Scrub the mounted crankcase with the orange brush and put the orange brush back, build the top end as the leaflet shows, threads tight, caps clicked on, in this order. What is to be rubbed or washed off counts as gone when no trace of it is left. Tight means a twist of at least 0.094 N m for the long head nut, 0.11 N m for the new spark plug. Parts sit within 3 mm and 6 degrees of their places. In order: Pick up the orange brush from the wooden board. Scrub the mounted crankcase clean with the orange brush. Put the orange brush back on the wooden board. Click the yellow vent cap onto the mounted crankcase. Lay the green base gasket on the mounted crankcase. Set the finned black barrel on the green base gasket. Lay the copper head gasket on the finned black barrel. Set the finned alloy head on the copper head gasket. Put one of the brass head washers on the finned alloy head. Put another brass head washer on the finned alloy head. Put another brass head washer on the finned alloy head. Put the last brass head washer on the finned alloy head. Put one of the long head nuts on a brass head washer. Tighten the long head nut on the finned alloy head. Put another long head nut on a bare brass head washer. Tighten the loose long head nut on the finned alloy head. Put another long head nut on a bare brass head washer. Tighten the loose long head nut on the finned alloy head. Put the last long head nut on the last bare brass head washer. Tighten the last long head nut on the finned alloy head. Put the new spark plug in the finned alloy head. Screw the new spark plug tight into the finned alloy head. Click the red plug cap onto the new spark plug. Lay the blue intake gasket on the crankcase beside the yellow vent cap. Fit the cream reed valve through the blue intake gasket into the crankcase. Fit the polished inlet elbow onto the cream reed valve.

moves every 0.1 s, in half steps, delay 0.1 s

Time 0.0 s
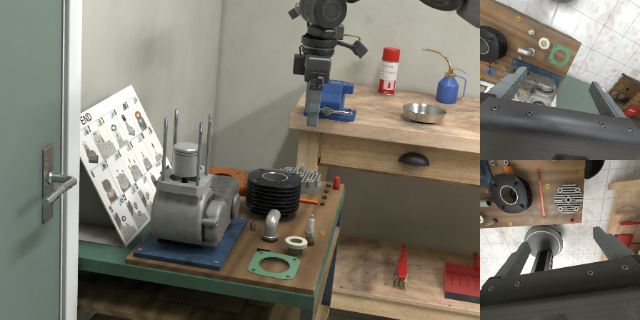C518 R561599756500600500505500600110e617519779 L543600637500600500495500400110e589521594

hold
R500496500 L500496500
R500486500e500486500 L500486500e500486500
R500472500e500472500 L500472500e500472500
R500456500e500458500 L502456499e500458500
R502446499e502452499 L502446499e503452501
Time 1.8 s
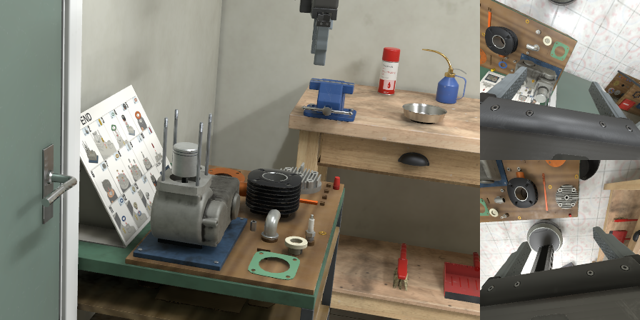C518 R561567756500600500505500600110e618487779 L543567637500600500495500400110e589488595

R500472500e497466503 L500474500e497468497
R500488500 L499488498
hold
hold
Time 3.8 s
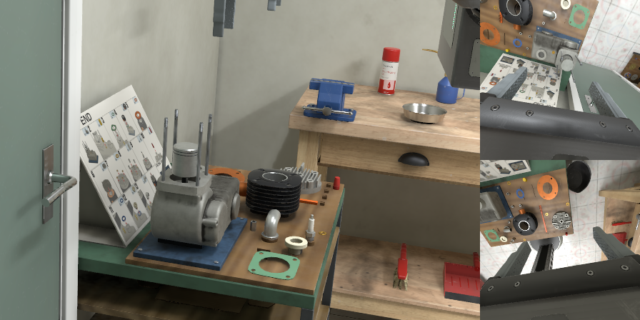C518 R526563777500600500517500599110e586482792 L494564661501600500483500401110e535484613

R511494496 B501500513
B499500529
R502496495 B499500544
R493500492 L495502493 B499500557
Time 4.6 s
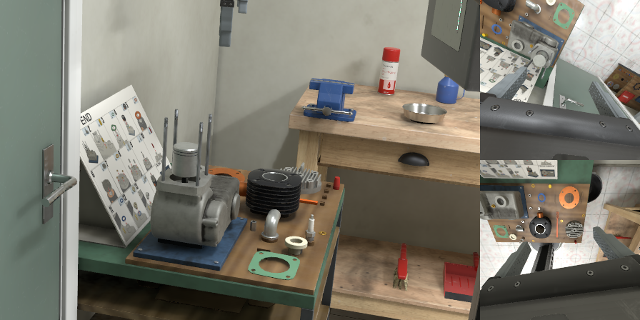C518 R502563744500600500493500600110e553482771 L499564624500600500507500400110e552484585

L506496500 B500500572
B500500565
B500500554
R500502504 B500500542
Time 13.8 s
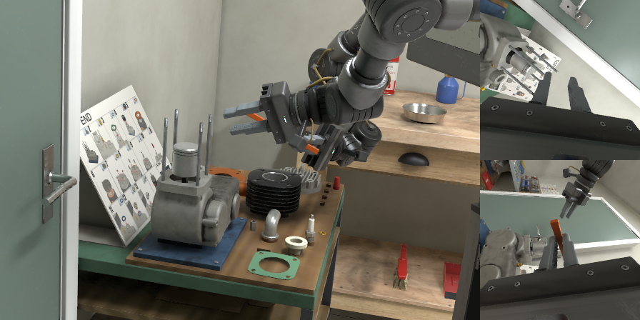C518 R544622669448469420540409509011e572603768 L503602624408528529464410474031e565537556

R495474459471496515500e527544447 L552514549473552542500e534600466
R499482475482498509500 L567514554469560548500e541590457
R499490485491500505500 L573514552468562551500e545576455
L575516553468562551500e542558459
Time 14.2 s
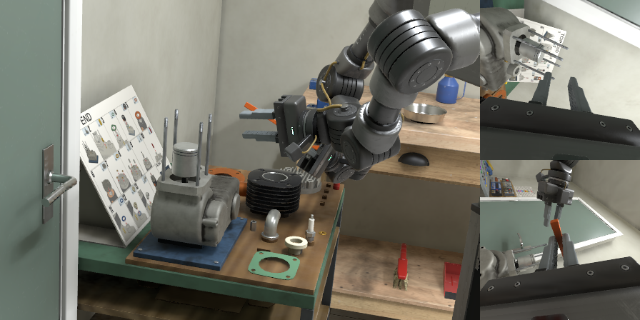C518 R543618662453453426547415524011e575609761 L511604632415515551481402497031e569551551

L578520554467562549500e537546467
L579522556467564549500e528528472
L578522554466562547500e520516480
L568522551470556541500e511510489
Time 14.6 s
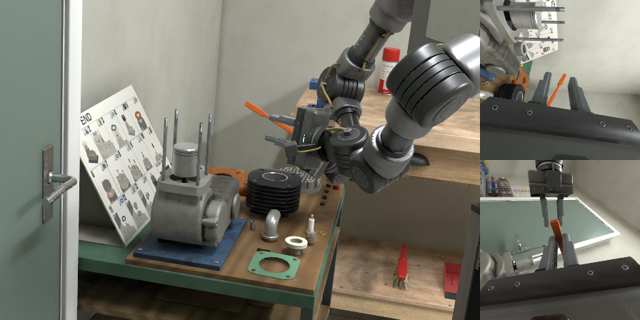C518 R543617661453452426547416525011e575610760 L528608644443505582521405521031e577561544

L553520551476546533500e504510500
L530516551485532523500e497516514
L507510553492518512500e494520524
L493508545e496524523
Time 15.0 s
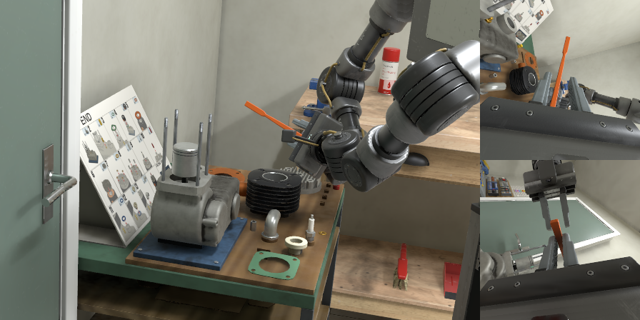C518 R543617661453452426547416525011e575610760 L536611652463508593545414525031e578563545

R501500502 L491504533498502501500e499520515
L496502517e501514508
hold
hold
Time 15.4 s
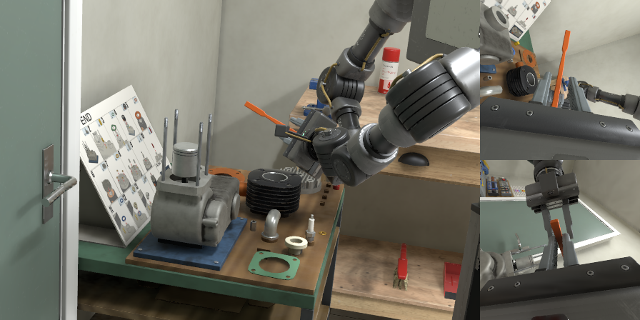C518 R543617662453452426547416525011e575609760 L535612659466509594547415525031e577567548

L499500498
hold
L498500501
L498500505
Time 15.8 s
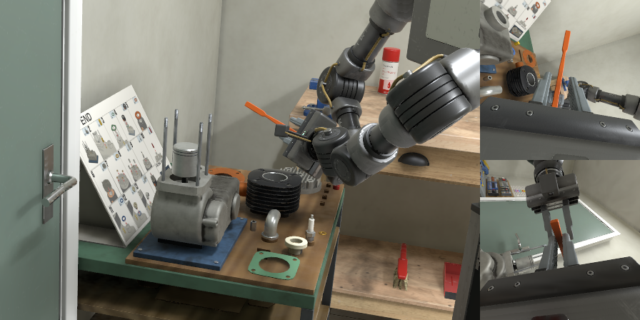C518 R543617662453452426547416525011e575610760 L535612659466509594547415525031e577567548

L498500511e503512503
L494502519e505520509
L491502527e501520515
L489502532e492512524
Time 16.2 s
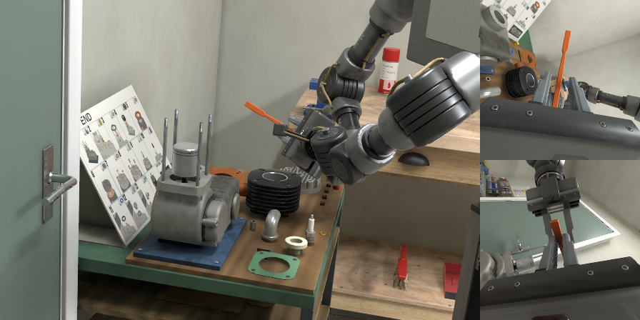C518 R543617661453452426547416525011e575610760 L534612662466509594547415525031e578569549

L488502530
L492502524
L495502515
L498500507
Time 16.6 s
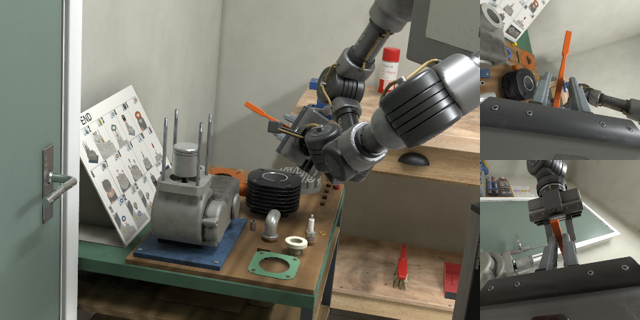C518 R543617662453452426547416525011e575609760 L532613667466509594547415525031e576571554

hold
hold
L500500500500500500470
hold
hold
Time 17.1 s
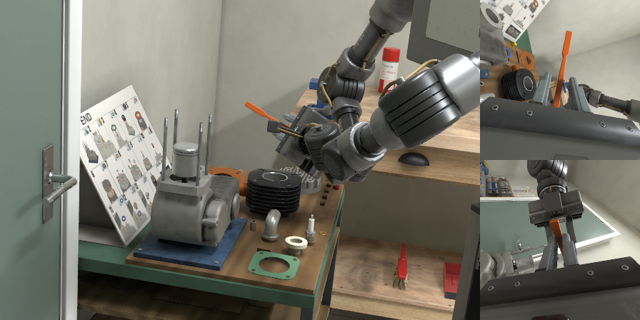C518 R543617662453452426547416525011e575610760 L531613668466509594547415525025e576571554

hold
hold
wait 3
R500498500500500500519
hold
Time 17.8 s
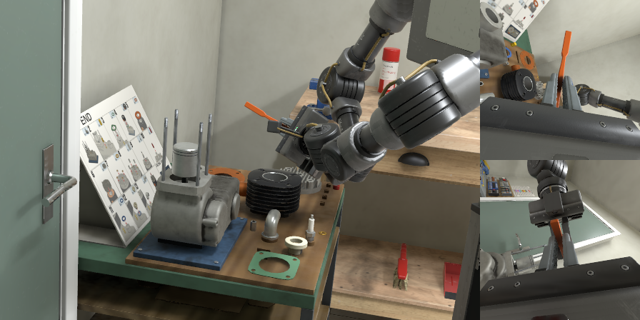C518 R543617661453452426547415525011e575609760 L531613668466509594547415525011e576571554

hold
hold
R503502501
R508508510
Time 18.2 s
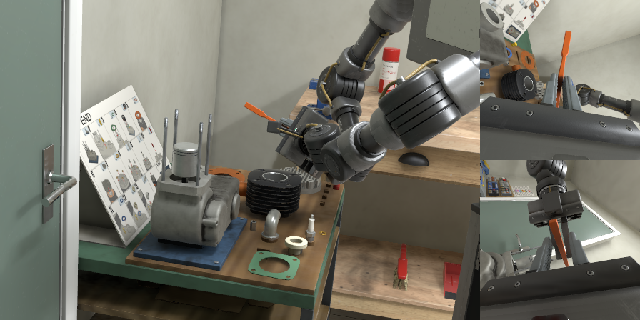C518 R543617662453452426547415525030e575609760 L531613668466509594547415525011e576571554

R515516524 L501498497
R527526543e541502525 L505498485498500501500
R536534561e558500536 L508500480493500503500
R538530580e569492547 L499514496475498507500
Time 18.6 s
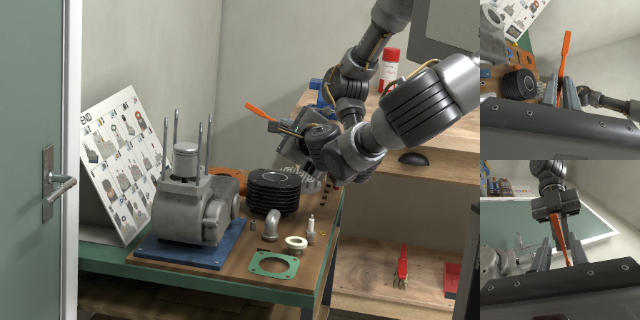C518 R546621667453452426547415525030e579610763 L532613666466510594547416526011e576571554

R536520589e562484552 L485528518456498512500
R526510593e557476556 L472536540440496516500
R520504588e551476549 L466542551432496517500
R513500570e542480538 L465544554429496516500
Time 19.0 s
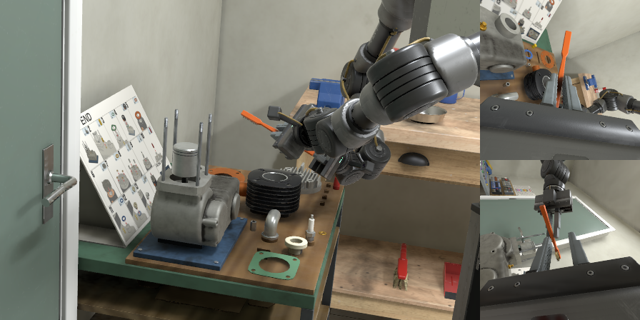C518 R553625686453452426547415525030e593605775 L528619671462538584554435554011e566558562

R511500545e533486524 L465542549428494518500
R506500521e521496511 L466540545428494518500e459448631
L467538542430494520500e476484631
L468536540436494518500e491514625
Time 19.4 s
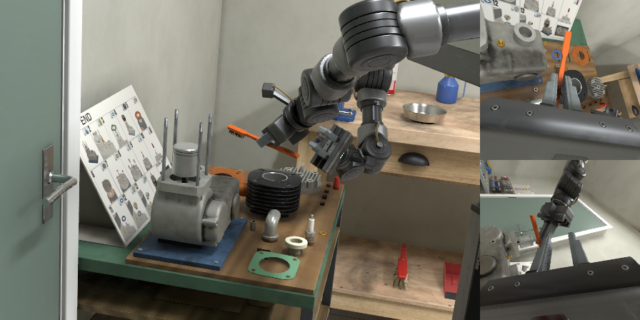C518 R555625692453452426547415525030e597603779 L521627681453567557557474578011e558548586

L474534533445496514500e502528613
L485534523464496507500e509540576
L493532511482498503500e513546534
L498526501e512542508
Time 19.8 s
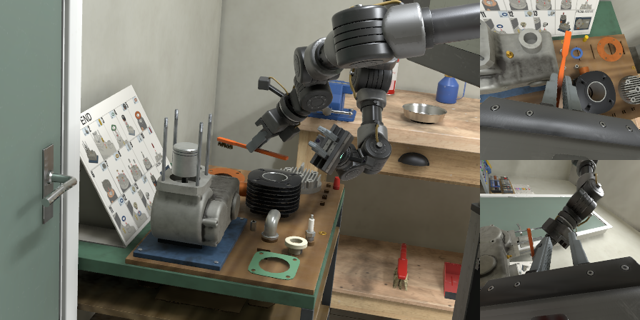C518 R554625693453452426547415525030e597603779 L517633686447576538557499582011e558552600

L501516497498500501500e508530499
hold
hold
hold
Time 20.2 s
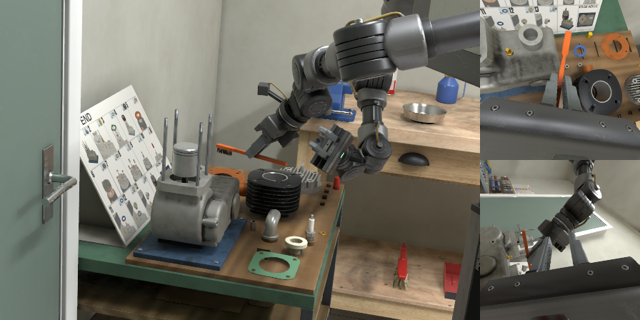C518 R554625692453452426547415525030e597604779 L517636685447577536557500582011e560558601

L500500500
hold
hold
L501500497
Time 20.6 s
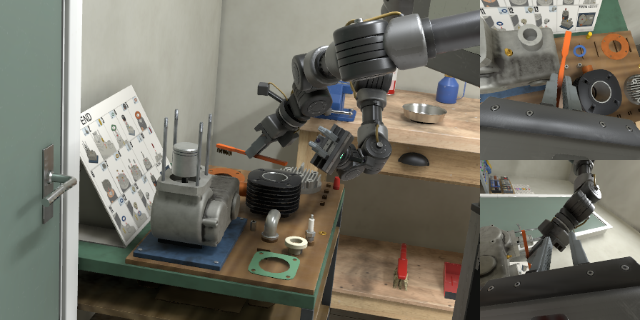C518 R554625692453452426547415525030e597603779 L517636686447577536557500582011e560558601

hold
L500500500
hold
hold
L500514483500494500500
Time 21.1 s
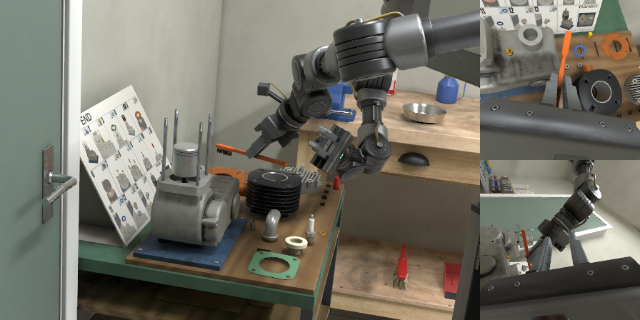C518 R554625692453452426547415525030e597603779 L517636686447577536557500582011e560558601

L499532468500488500500
L497552465500486500500
L497558474501490502500
L500550487
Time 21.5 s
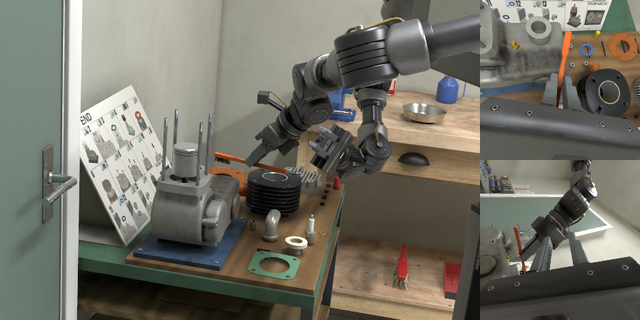C518 R555625692453452426547415525030e597603779 L517643681445577533551500586011e561563599

L502536495e513534495
L516518496e513532484
L529506493e511526479
L539502490499500498500
